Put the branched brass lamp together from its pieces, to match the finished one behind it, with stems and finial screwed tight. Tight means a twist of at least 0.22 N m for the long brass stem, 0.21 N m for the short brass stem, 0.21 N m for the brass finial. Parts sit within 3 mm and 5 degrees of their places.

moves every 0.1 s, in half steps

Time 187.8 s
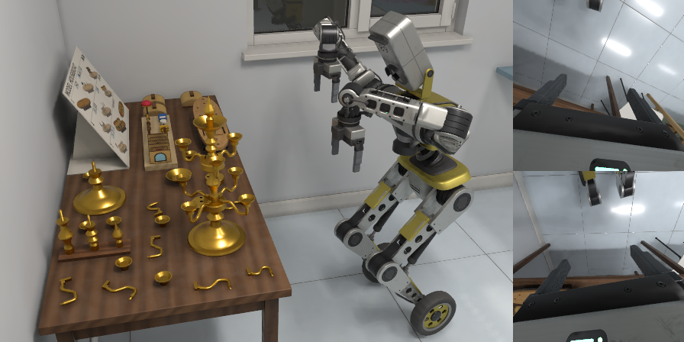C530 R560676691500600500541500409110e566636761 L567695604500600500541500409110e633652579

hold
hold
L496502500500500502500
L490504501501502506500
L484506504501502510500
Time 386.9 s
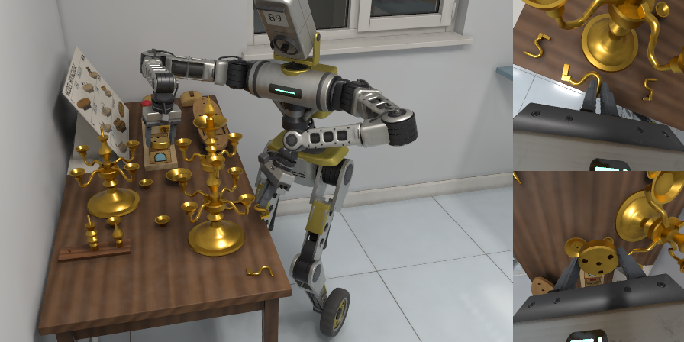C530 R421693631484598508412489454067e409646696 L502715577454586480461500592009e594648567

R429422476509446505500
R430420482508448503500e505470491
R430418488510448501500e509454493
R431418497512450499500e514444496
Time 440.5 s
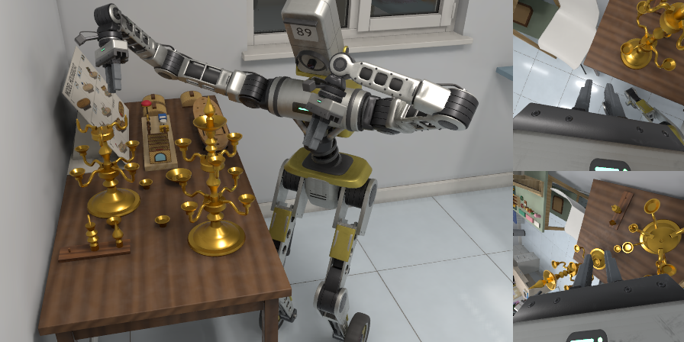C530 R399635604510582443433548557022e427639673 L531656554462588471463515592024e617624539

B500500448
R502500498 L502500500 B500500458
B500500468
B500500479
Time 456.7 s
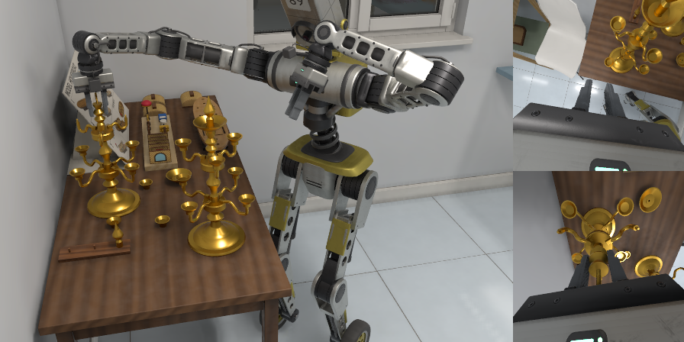C530 R380660617500600501596500529032e427621668 L521636557458588476475515596024e602605531

R502502498498610500500
R500502498498610502500
R500502498498584502500
R500502498498542502500
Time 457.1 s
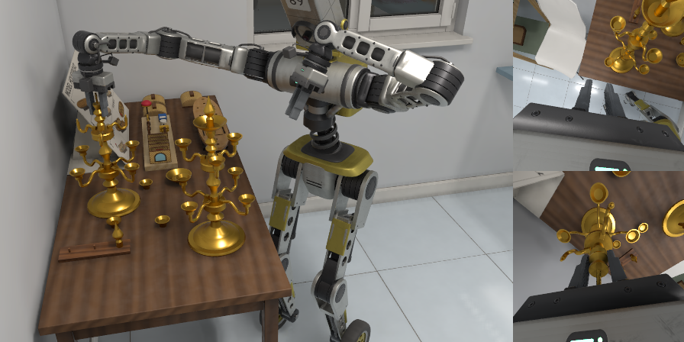C530 R381660617500600500593500462032e428621668 L521636557458588476475515596024e602605531

hold
hold
hold
R500502498500454502510
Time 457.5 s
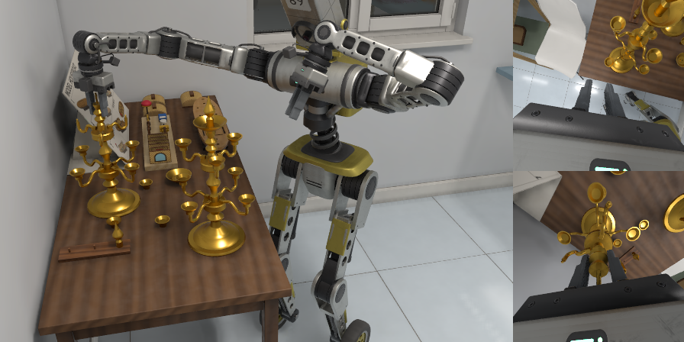C530 R381660617500600500593500463037e428621669 L521636557458588476475515596024e602605531

R500502498500410502500
R500500498500392500500
R500498500500390500500e502496502
R500500500500390502500
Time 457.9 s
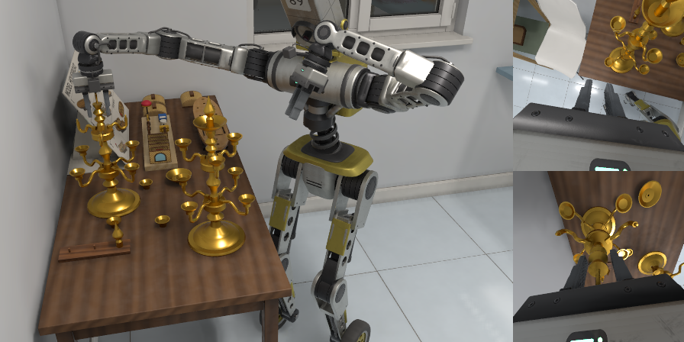C530 R381660616500600500591500541042e427622668 L521636557458588476475515596024e602605531

R500500500500390502500
R500500500500390500500
R500500500500392500500
R500500500500392500500
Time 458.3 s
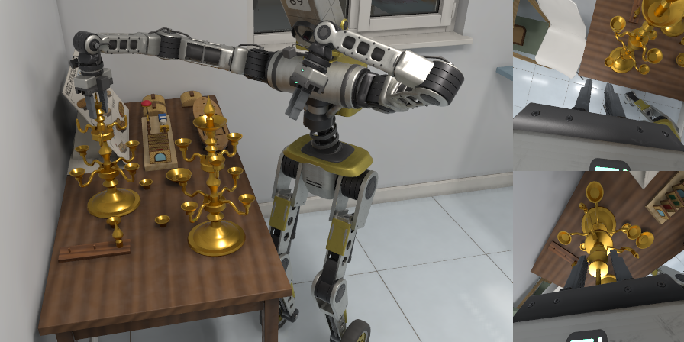C530 R381660616500600500533500594042e427622669 L521636557458588476475515596024e602605531

R500500500500390500500
R498500500500390500500
R498500500500392502500e500496500
R500500500500392502500
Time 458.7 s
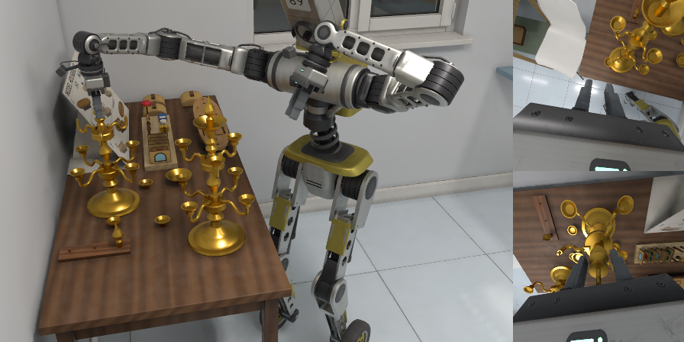C530 R380660616500600500455500589042e427622669 L521636557458588476475515596024e602605531

R502498500500390500500
R500500500500390500500
R500500500500392500500
R500500500500392500500
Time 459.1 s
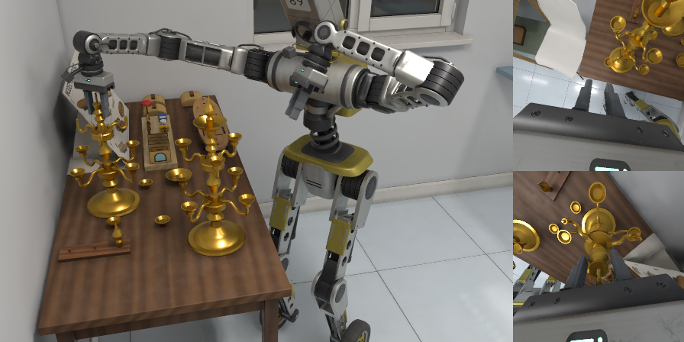C530 R381660616500600500404500529042e427623669 L521636557458588476475515596024e602605531

R500500500500390500500
R500500500500390500500e500494498
R500500500500392500500
R500500500500392502500
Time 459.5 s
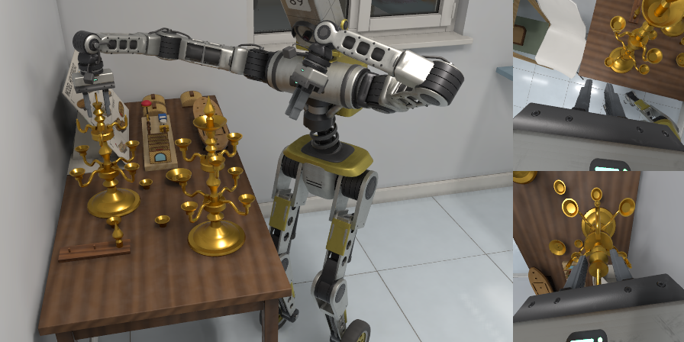C530 R381660616500600500409500459042e427622669 L521636557458588476475515596024e602605531

R500500500500390502500
R500500500500390500500
R500502500502392500500
R500500500500392500500
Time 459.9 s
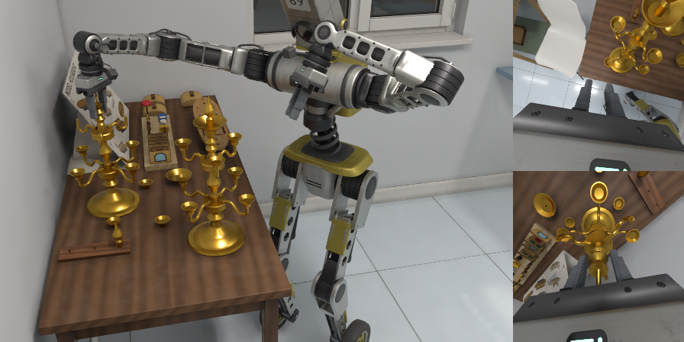C530 R380660616500600500476500403042e427623669 L521636557458588476475515596024e602605531

R500500500500390500500
R500500500500390500500
R500500500500398500500e502494502
R500500500500436500500
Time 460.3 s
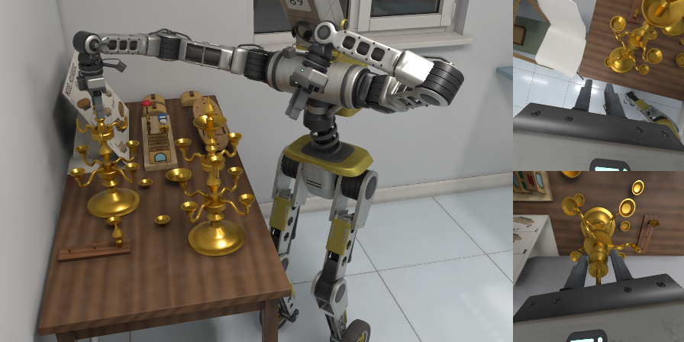C530 R380660616500600499549499413042e427623669 L521636557458588476475515596024e602605531

hold
hold
hold
R500500500500544500460
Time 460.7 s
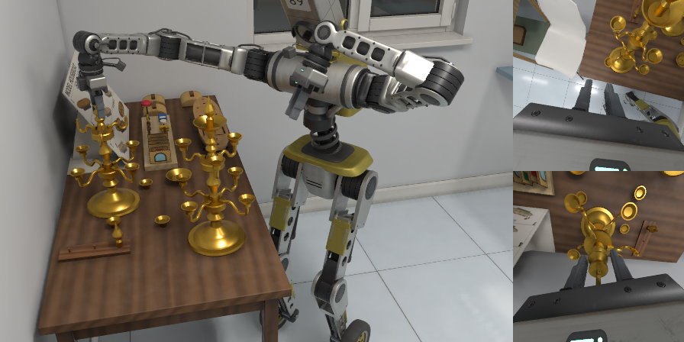C530 R381660616500600499549499413040e427623669 L521636557458588476475515596024e602605531

R500500500500590500460
R500500500500608500468
R500500500500608500500
R500500500500610500500
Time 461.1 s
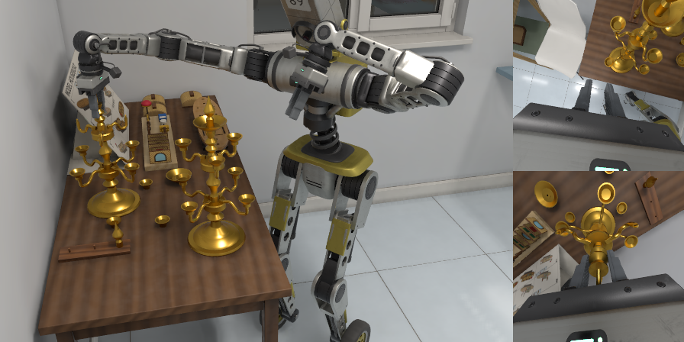C530 R380660616500600500473500404032e427623669 L521636557458588476475515596024e602605531

R500500500500610500500
R500500500500610500500
R500500500500610498500e502494500
R500500500500608498500
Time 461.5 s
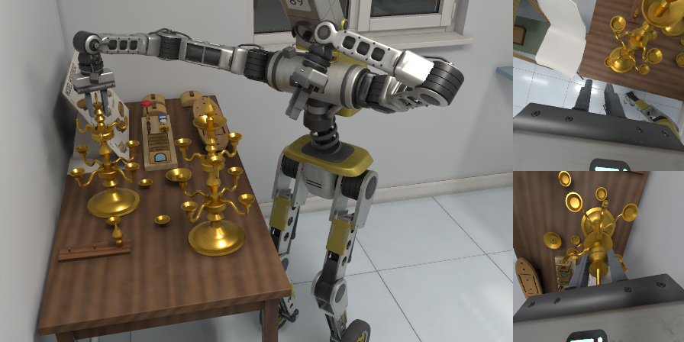C530 R380660616500600500412500453032e427623669 L521636557458588476475515596024e602605531

R500500500500608500500
R500500500500610500500
R500500500500610500500
R500500500500610500500
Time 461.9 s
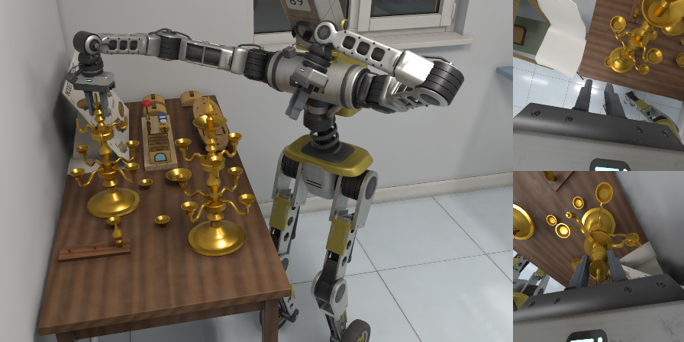C530 R380660616500600500405500532032e427623669 L521636557458588476475515596024e602605531

R500500500498610500500
R500500500498608500500e500494502
R500500498500608500500
R500500498500610498500
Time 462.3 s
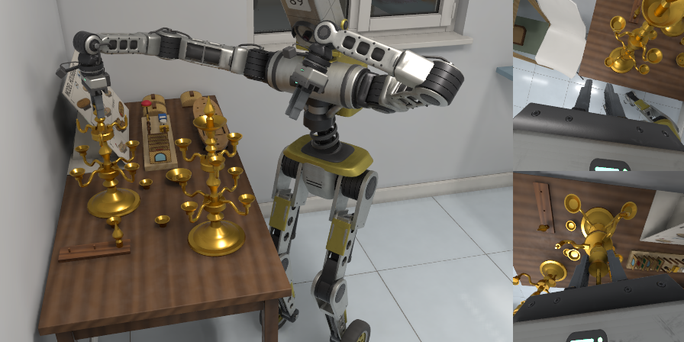C530 R380660616500600500457499591032e427622669 L521636557458588476475515596024e602605531

R500500500498610500500
R500500500498610500500
R500500500498610500500
R500500498498608500500
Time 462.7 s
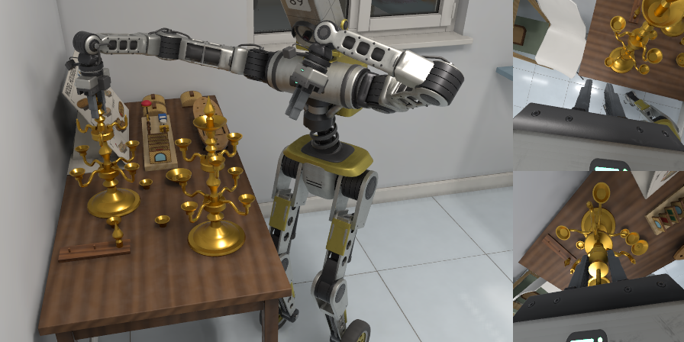C530 R380660616500600501537500593032e427622668 L521636557458588476475515596024e602605531

R500500498498608500500e502496504
R500500498498610500500
R500500498498610500500
R500500500498610500500
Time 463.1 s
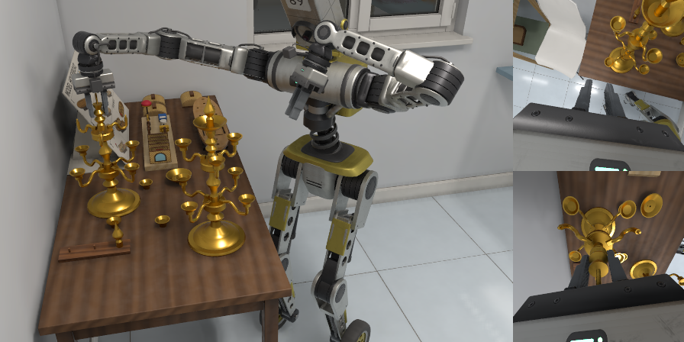C530 R380660616500600501593500538032e427622668 L521636557458588476475515596024e602605531

R500500500498610500500
R500500498498608502500
R500500498500602502500e502494502
R500500500500564502500
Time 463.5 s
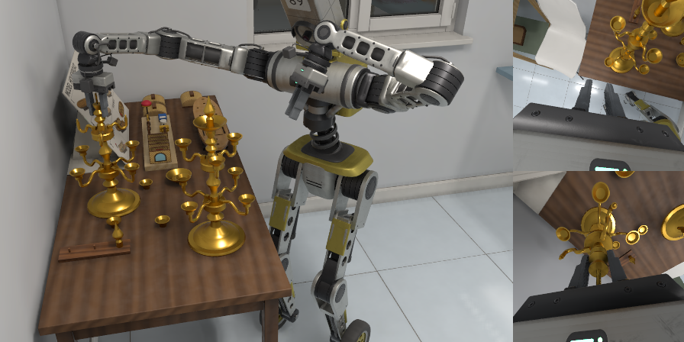C530 R380660616500600500593500464032e428621668 L521636557458588476475515596024e602605531

R500500500500524502500
hold
hold
R500500498500454502510
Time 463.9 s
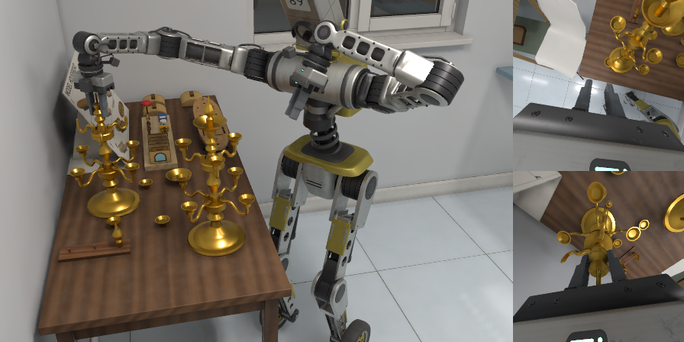C530 R380660616500600500593500464032e428621669 L521636557458588476475515596024e602605531

R500500498500410502500
R500500500500392502500
R500502502500392500500
R500502502500392500500
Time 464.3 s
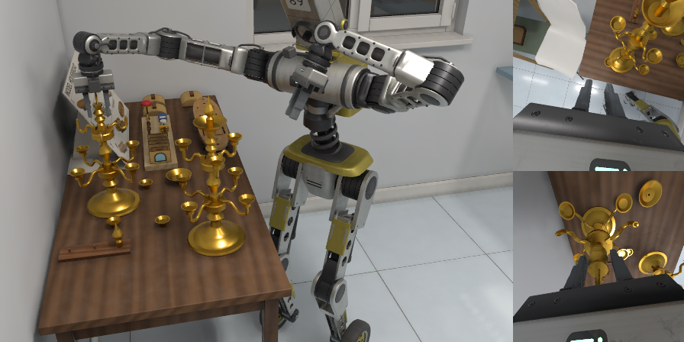C530 R381660616500600500591500540042e427622669 L521636557458588476475515596024e602605531

R500500500500392500500
R500500500500390502500e500496502
R500500498500390502500
R500500500500392500500
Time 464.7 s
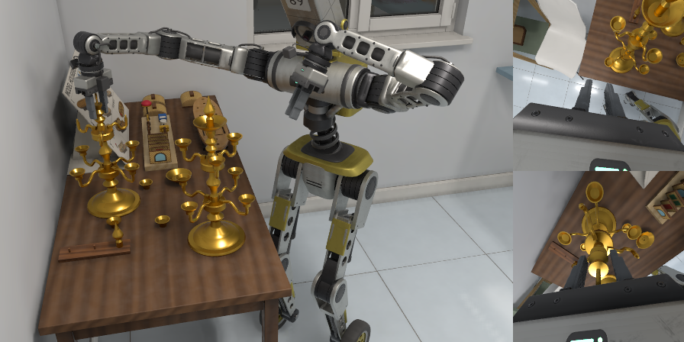C530 R381660616500600500534500594042e427622669 L521636557458588476475515596024e602605531

R500500500500392500500
R500500500500390500500
R500500500500390500500
R500500500500392502500
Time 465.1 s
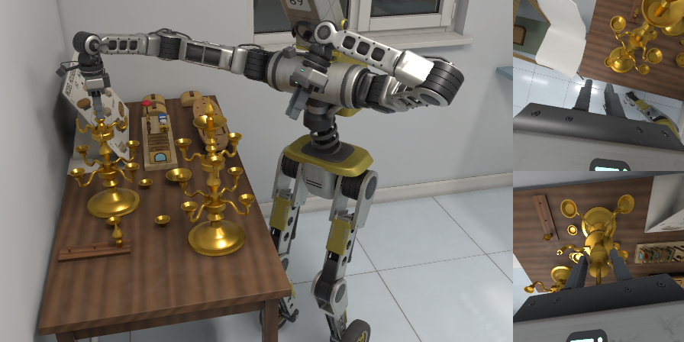C530 R381660616500600500455500589042e427623669 L521636557458588476475515596024e602605531

R500500500500392502500
R500500500500392500500e502496502
R500500500500392500500
R500500500500392500500
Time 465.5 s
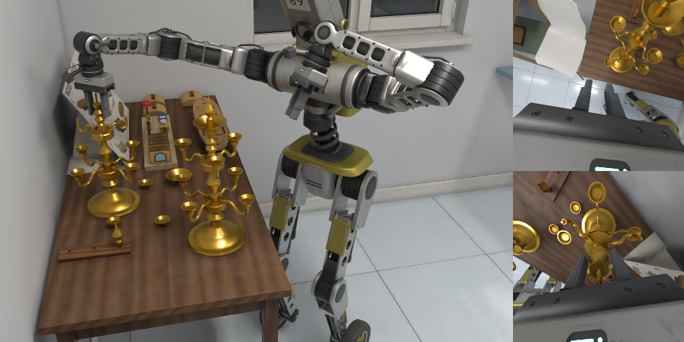C530 R381660616500600500405500530042e427622669 L521636557458588476475515596024e602605531

R500500500500390500500
R498500500500390500500
R500500500500392500500
R500500500500392500500
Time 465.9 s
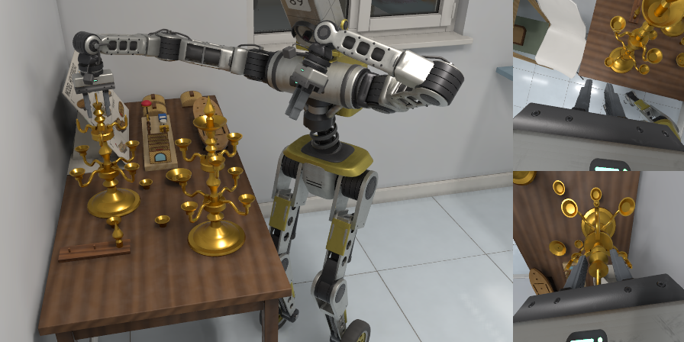C530 R381660616500600500413500452042e427623669 L521636557458588476475515596024e602605531

R500500500500390502500e500496502
R500500500500390502500
R500498500500392500500
R500500500502392500500
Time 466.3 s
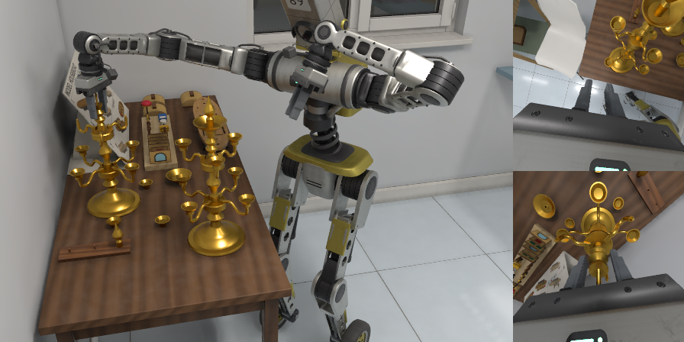C530 R380660616500600500475500403042e427623669 L521636557458588476475515596024e602605531

R500500500500392500500
R500500500500392500500
R500500500500398500500
R500500500500436500500
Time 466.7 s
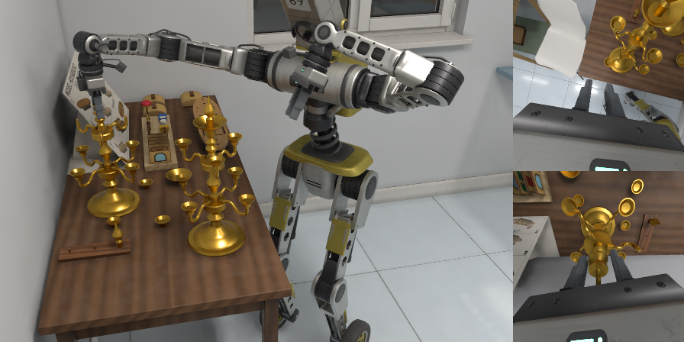C530 R380660616500600499547499412042e427624669 L521636557458588476475515596024e602605531

R500500500500476500500
hold
hold
R500500500500546500460e502490502
